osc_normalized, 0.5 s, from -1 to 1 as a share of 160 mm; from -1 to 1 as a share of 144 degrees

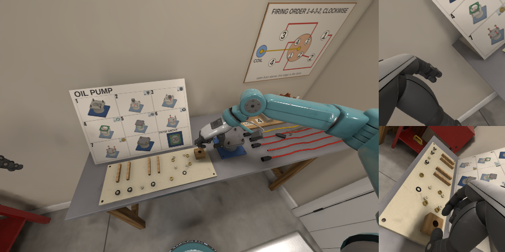R 433 -165 78, 0 -1 -100, 21 98 0, 15, tips 17 25 107, 17 67 108, 6 43 74. L 398 410 151, 0 0 -100, -100 0 0, 96, tips 15 12 123, 21 -106 124, 4 -106 125. Base. Head -14 44. Camera 170 -20 480, 69 -18 -70, -25 -97 0

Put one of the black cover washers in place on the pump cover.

[-0.121, 0.361, -0.115, 0.001, 0.000, -0.039, 0.87, 0.000, 0.031, -0.010, 0.004, -0.022, -0.003, 0.000, 0.001, 0.002, 0.000, 0.000, 0.000, 0.000, 0.000, 0.000, -1.00, 0.000, 0.000, 0.000, 0.000, 0.000, 0.000, 0.000, 0.000, 0.000, 0.000, 0.000, 0.000, 0.000, 0.000]
